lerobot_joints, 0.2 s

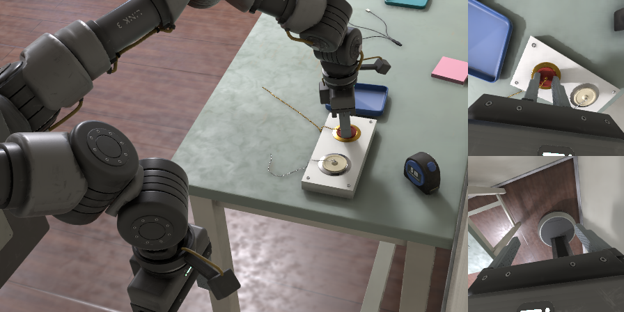R joints 144 -14 -131 95 -28 48 -153, 454 56 271, 0 0 -100, 0 -100 0, 110. L joints -59 117 15 67 -45 27 118, 453 720 42, 8 3 -100, 34 -94 0, 24. Torso joints 680. Camera 775 -326 982, -37 64 -68, 90 42 -10
{"right_j1.pos": 144.2, "right_j2.pos": -14.1, "right_j3.pos": -130.6, "right_j4.pos": 94.7, "right_j5.pos": -28.1, "right_j6.pos": 47.8, "right_j7.pos": -153.2, "right_grip.pos": 100, "left_j1.pos": -59.0, "left_j2.pos": 117.2, "left_j3.pos": 14.8, "left_j4.pos": 67.0, "left_j5.pos": -44.9, "left_j6.pos": 27.3, "left_j7.pos": 118.2, "left_grip.pos": 22, "t1.pos": 679.6}

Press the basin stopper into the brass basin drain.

{"right_j1.pos": 144.3, "right_j2.pos": -13.9, "right_j3.pos": -130.5, "right_j4.pos": 94.9, "right_j5.pos": -28.1, "right_j6.pos": 47.8, "right_j7.pos": -153.2, "right_grip.pos": 100, "left_j1.pos": -56.9, "left_j2.pos": 117.0, "left_j3.pos": 14.2, "left_j4.pos": 67.5, "left_j5.pos": -46.1, "left_j6.pos": 27.4, "left_j7.pos": 117.7, "left_grip.pos": 22, "t1.pos": 679.7}
